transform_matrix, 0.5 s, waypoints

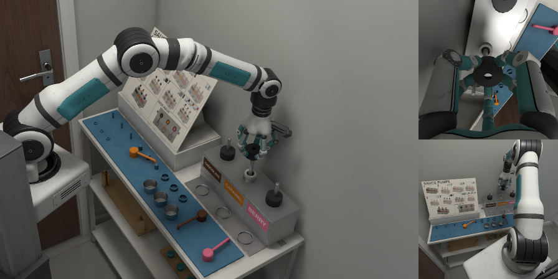R 597 -391 261, 0 0 -100, -57 82 0, 46, tips 0 -31 145, 30 -10 145, 18 25 145, -18 25 145, -30 -10 145. Base. Camera -564 -906 1330, 66 39 -64, 57 -82 9
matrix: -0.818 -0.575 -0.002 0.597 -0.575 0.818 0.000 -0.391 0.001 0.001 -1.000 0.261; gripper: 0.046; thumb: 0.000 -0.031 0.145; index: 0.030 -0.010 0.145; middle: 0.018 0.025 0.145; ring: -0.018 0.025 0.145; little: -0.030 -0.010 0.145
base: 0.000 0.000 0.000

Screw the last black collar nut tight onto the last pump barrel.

matrix: -0.767 -0.642 0.001 0.604 -0.642 0.767 -0.002 -0.391 0.000 -0.003 -1.000 0.255; gripper: 0.031; thumb: 0.000 -0.017 0.139; index: 0.013 -0.003 0.137; middle: 0.007 0.009 0.137; ring: -0.008 0.008 0.136; little: -0.011 -0.004 0.136
